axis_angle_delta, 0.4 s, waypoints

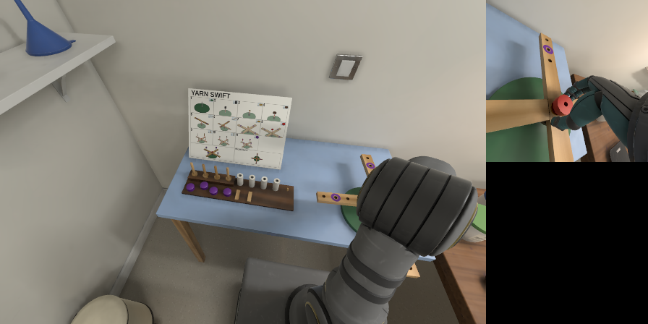R 412 -245 112, -1 1 -100, 76 -65 -1, 41, tips 13 12 105, 18 66 105, 4 66 106. Base. Camera 15 171 683, 64 11 -76, 17 -99 0

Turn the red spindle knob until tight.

position: 0.1 -0.1 0.5; rotation: -0.01 -0.01 1.00 42.7; gripper: 4.2; thumb: 0.0 0.0 0.0; index: 0.0 0.0 0.0; middle: 0.0 0.0 0.0
base: 0.0 0.0 0.0
